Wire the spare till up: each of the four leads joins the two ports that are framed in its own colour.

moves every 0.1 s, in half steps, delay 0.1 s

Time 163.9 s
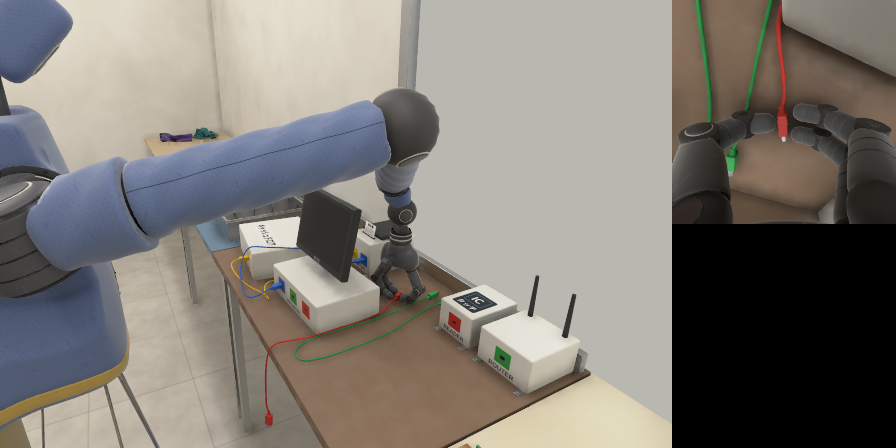C522 R544664519500600500426500567019t500479658i515520659m485520659e524527424

Rt500499501i500501501
hold
Rm500501501
Ri500501501
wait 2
R495484486494482504500t500500501i500500501
R491472474490468507500e493486512
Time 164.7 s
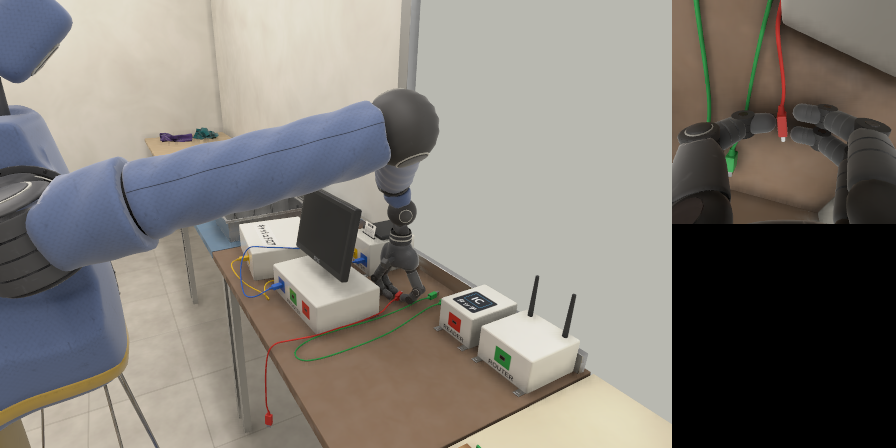C522 R543664519500600499425500566019t500479658i515520660m485520660e524527424

R495472480490474507500m500500501e498500508
R501484488492490506500m500499500e501518510
R506492494492498504500
R506496496492500504500t500501499
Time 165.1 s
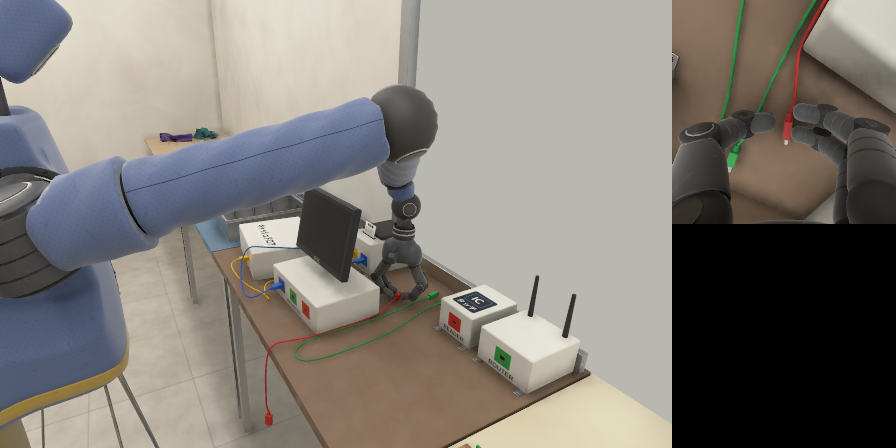C522 R543660515495600493416500554019t500479659i515520660m485520661e524525424

R506494496494500504500t500502499i500498499m500498499
R504494496496500502500t500504498i500497499m500497499
R506494494t500504498i500496498m500497498
R506498494t500499500i500500501m500500501
